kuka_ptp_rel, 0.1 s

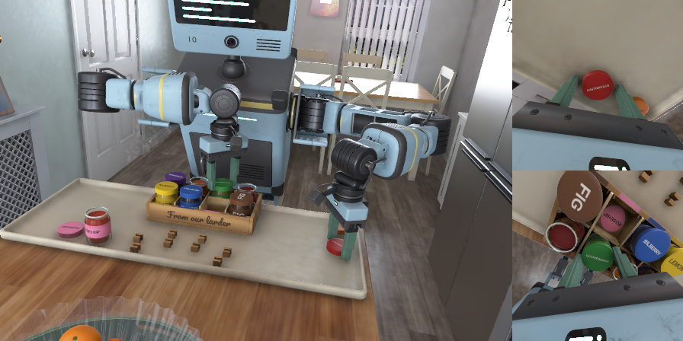R joints 132 7 -87 105 -77 91 -127, 382 44 988, 1 0 -100, 71 -71 0, 53. L joints 130 64 -100 110 94 -89 -22, 476 343 920, -1 0 -100, -92 -38 1, 68. Torso joints 377. Base. Camera 1264 258 1409, -91 -14 -39, -18 98 7

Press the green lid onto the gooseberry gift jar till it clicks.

R: PTP_REL {A1 0.01, A2 0.01, A3 0.03, A4 -0.05, A5 0.02, A6 0.00, A7 -0.03}
R: GRIP(67.7)
L: PTP_REL {A1 -0.01, A2 -0.05, A3 0.01, A4 -0.11, A5 0.03, A6 -0.02, A7 -0.07}
L: GRIP(41.8)
